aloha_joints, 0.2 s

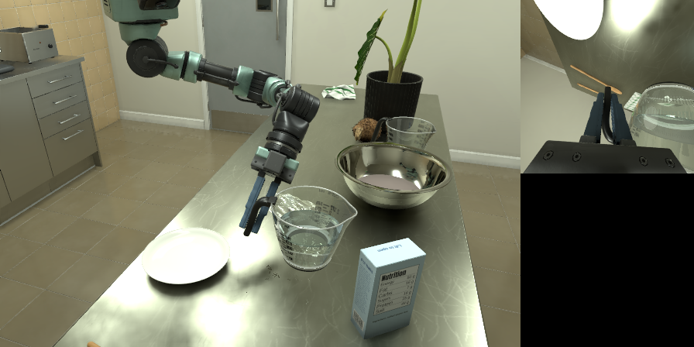R joints -72 72 80 95 -102 -69 18, 546 49 184, 33 -59 -74, 62 72 -30, 12. Torso joints 684. Camera 1085 -195 600, -79 39 -47, 44 90 0
[-1.259, 1.260, 1.404, 1.650, -1.774, -1.200, 0.317, 0.15, 0.684]

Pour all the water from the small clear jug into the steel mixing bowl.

[-1.360, 1.308, 1.374, 1.717, -1.771, -1.187, 0.210, 0.00, 0.686]
